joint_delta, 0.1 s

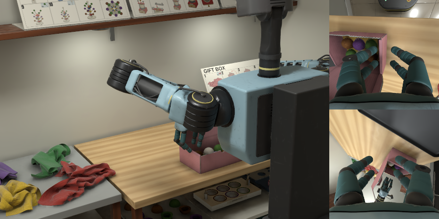R joints 85 64 -95 76 -49 68 -24, 545 -297 151, 13 64 -75, -89 -26 -38, 46, tips 19 -31 131, 19 31 131, -19 31 131, -19 -31 131. L joints 109 28 -121 109 -75 52 162, 422 33 114, 0 -23 -97, -2 97 -23, 28, tips 18 22 131, 19 -22 131, -19 -22 131, -19 22 131. Torso joints 738. Base. Camera -972 952 827, 82 -47 -32, -51 -86 -3

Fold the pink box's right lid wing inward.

R487352526273528577371499t500500500i500500500m500500500r500500500 L472409485442479508543501t500500500i500500500m500500500r500500500 B500500500
